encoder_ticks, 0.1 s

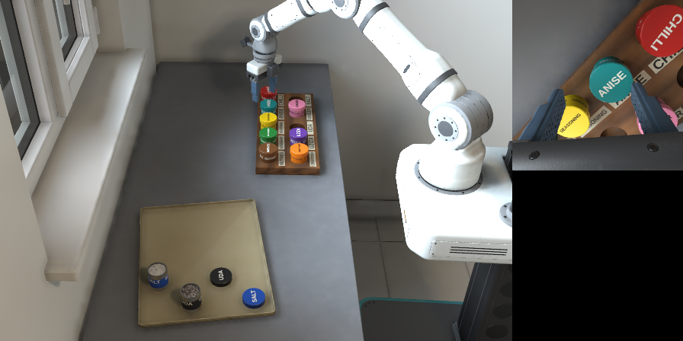R joints 44 56 72 -1 51 -4, 540 -465 107, 0 -1 -100, -63 -77 1, 66. Torso joints 530. Base. Camera 449 1318 1196, 5 -79 -62, -100 -7 0
2548,2688,2869,2042,2633,1998,66,530,0,0,2048

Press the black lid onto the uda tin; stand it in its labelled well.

2502,2637,2976,2047,2582,2032,66,530,0,0,2048
